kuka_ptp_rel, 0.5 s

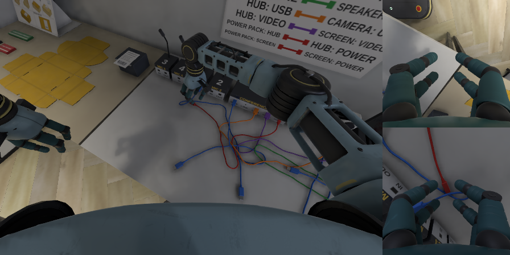R joints 78 3 -87 52 79 -85 -75, 561 -13 64, 0 0 -100, -55 83 0, 24, tips 18 -20 131, 19 21 131, -19 19 131, -19 -19 131. L joints 73 109 -66 139 -80 91 122, 287 369 191, 0 0 -100, 0 100 0, 27, tips 18 22 131, 19 -21 131, -19 -21 131, -19 21 131. Torso joints 664. Base. Head 0 60. Camera 120 2 567, 50 0 -87, 0 -100 0

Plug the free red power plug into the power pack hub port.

R: PTP_REL {A1 0.13, A2 1.38, A3 -0.66, A4 2.33, A5 0.32, A6 0.27, A7 0.55}
R: GRIP(23.6)
R: SET_index({index_x 0.0, index_y -1.2, index_z 0.3})
L: PTP_REL {A1 -0.03, A2 0.00, A3 -0.04, A4 0.00, A5 -0.04, A6 -0.05, A7 -0.01}
